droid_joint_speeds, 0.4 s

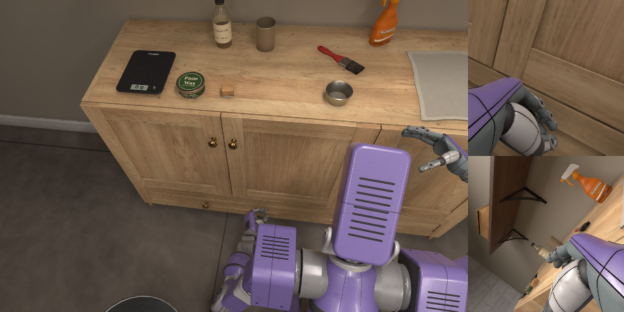R joints 82 50 14 125 -66 55 -105, 482 -157 820, -19 98 9, 98 18 12, 96, tips 15 -12 123, 21 106 124, 4 106 125, -13 107 122. L joints 30 25 -12 83 -137 -11 -138, 539 239 146, 61 -58 -54, -75 -63 -17, 5, tips 16 -37 123, 25 -56 126, 5 -57 125, -10 -41 63. Torso joints 8. Camera -69 199 1547, 54 14 -83, 15 -99 -6

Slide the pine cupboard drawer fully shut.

[0.00, 0.00, 0.00, 0.00, 0.00, 0.00, 0.00, 0.00, 0.000, 0.000, 0.000, 0.000, 0.000, 0.000, 0.000, 0.000, 0.000, 0.000, 0.000, 0.000, -0.56, -0.03, 0.30, 0.60, 0.02, 0.12, -0.12, 0.70, 0.000, 0.024, 0.001, -0.003, -0.028, -0.001, 0.000, -0.025, -0.001, 0.000, 0.000, 0.000, 0.000]
